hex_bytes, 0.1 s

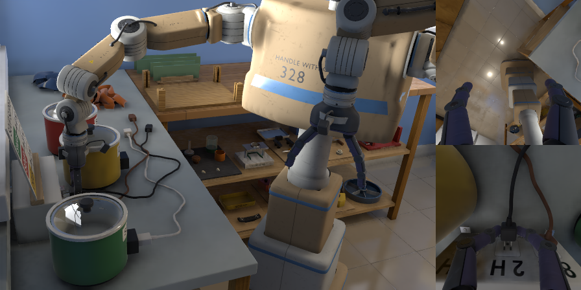R -336 688 1039, -5 100 -2, 38 0 -92, 21, tips 0 -19 145, 0 19 146. L 244 451 804, 0 100 0, -89 0 46, 126, tips 0 75 146, 0 -74 147. Base. Camera 738, 3 45 89, 100 -6 0

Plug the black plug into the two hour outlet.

7E5808807800800800F35800800800800800800800800800800800800000800800800800800800800800800
